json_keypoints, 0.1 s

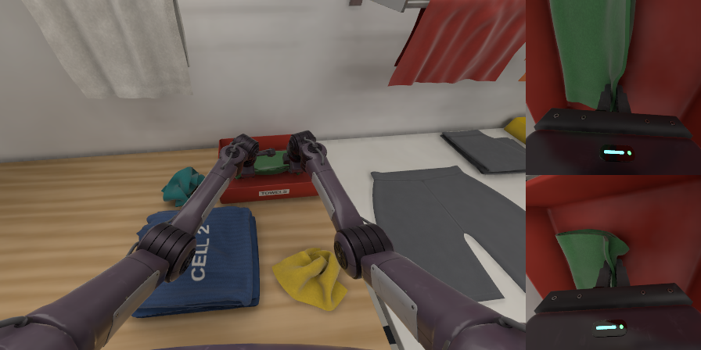R 727 -116 32, 36 4 -93, -93 -10 -36, 9. L 705 62 32, 36 4 -93, -93 -10 -36, 9. Base. Head 0 48. Camera 136 0 649, 67 0 -75, 0 -100 0
{"right": {"points": [683.8, -120.7, 144.1, 740.4, -114.1, 37.4, 713.0, -117.1, 26.8]}, "left": {"points": [662.2, 56.9, 143.8, 691.9, 60.5, 26.7, 718.6, 63.5, 37.2]}, "base": [0.0, 0.0, 0.000], "head": [0.001, 0.836]}

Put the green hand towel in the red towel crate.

{"right": {"points": [684.2, -120.8, 144.0, 738.4, -114.6, 36.3, 714.8, -117.2, 27.3]}, "left": {"points": [662.4, 57.3, 144.0, 693.4, 60.6, 27.5, 716.7, 63.3, 36.4]}, "base": [0.0, 0.2, 0.000]}
